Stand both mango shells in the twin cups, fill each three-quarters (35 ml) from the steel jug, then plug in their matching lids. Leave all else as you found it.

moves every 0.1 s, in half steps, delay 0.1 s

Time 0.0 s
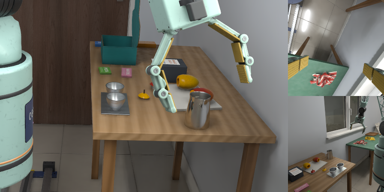C521 R543589483537591483587471539176e462407523

hold
B500497503
B500490512
B500479523
B499468535
B498458545
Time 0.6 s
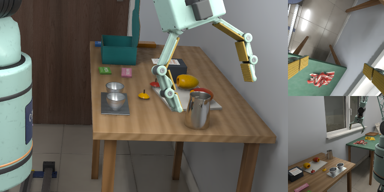C521 R547588484538591485586472543176e464407521

B497450554
B494444562
B490438568
B487435571
B483434572
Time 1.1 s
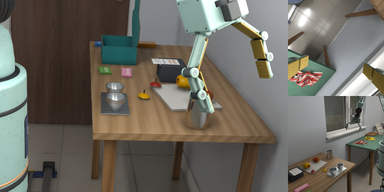C521 R561588490540591493574472561176e471407509

B480436571
B478440569
B476445565
B475452559
B477459551
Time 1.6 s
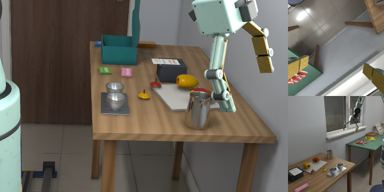C521 R567588498540591503556472578176e477407494

B481468542
B484477532
B490486520
hold
hold
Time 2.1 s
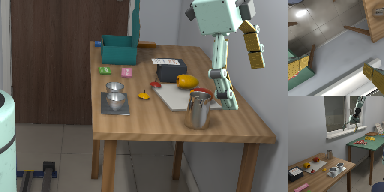C521 R566588502540591509546472584176e477407486

hold
hold
hold
hold
hold
R494500524500496500500
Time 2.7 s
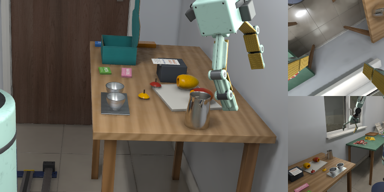C521 R566589502540591509546471584176e477407486

R489500553500494500500
R484498581494490503500
R479498598489488506500
R475500608486488506500
R473504607486490509500
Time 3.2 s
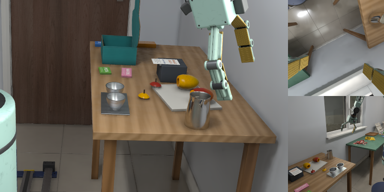C521 R563588517537592508541476588176e475407494

R473504607489496509500
R470502620502510510500
R467500631513526510500
R469500635520534511500
R467502640524538512500
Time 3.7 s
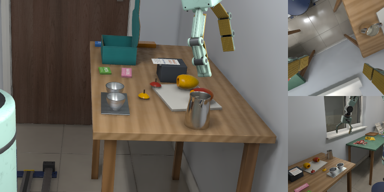C521 R555587548531595500548484586176e472409513

R467500640526538513500
R467498640527538515500
R470500640527538518500
R470500640527538520500
R470500642528540523500
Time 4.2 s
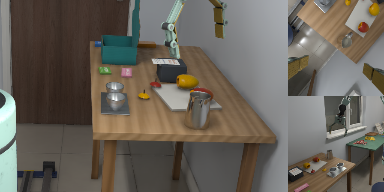C521 R546587585522597508578478559176e471414528

R472502641529540525500
R470502640529540527500
R473504637529538527500
R478506628526532525500
R481506614522524521500
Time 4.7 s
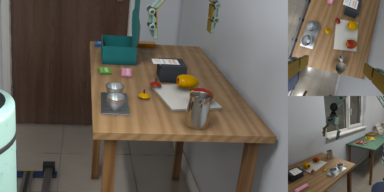C521 R537587622507598521597489520176e474422543

R488508588517514514500
R495510564513504507500
R498508540
R502504521507498501500
R503504508
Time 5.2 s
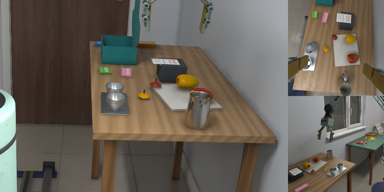C521 R533589644500596529600498508176e476429553

hold
hold
R501498499503500500500
hold
hold
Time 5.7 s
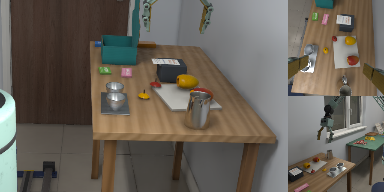C521 R533590645499595531600498508176e477429553

R506516503501508501500
R511532502503518506490
R516542504506534508500
R516542504509550511476
R514544505513562512500
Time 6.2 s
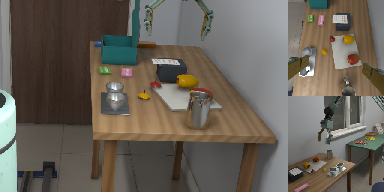C521 R535595645500594534600502495166e480432555

R517550505512566511481
R519552504510566507500
R517556505508562500474
R520560505504542479500
R520562505495520459472
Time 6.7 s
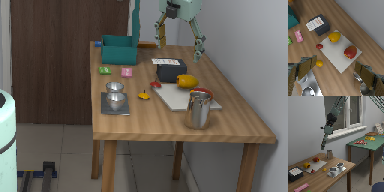C521 R540609647513591539580514441127e483437560

R521560506493524458500
R523560508500538467486
R517556502507548481500
R517546505511550491500
R514536505510540495500
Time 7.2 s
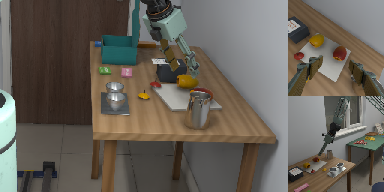C521 R545625648546584530559496419094e477449578

R513530504506526497500
R510522504503514497500
R507514504501506499500
R503506503
hold
